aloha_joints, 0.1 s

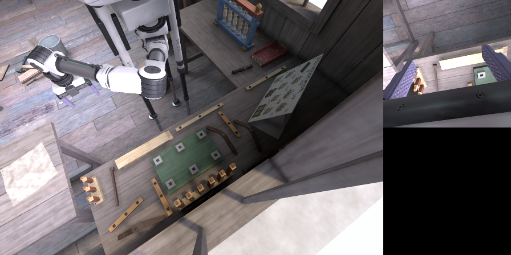R joints 18 107 73 115 -113 -97 -137, 315 -406 344, 0 0 -100, 0 100 0, 103. Torso joints 671. Base. Camera 963 -208 956, -40 18 -90, 52 85 -6
[0.320, 1.871, 1.276, 1.999, -1.969, -1.701, -2.390, 0.94, 0.671, 0.000, 0.000, 0.000]

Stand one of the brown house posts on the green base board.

[0.197, 1.831, 1.256, 2.045, -1.948, -1.721, -2.312, 0.57, 0.671, 0.000, 0.000, 0.000]
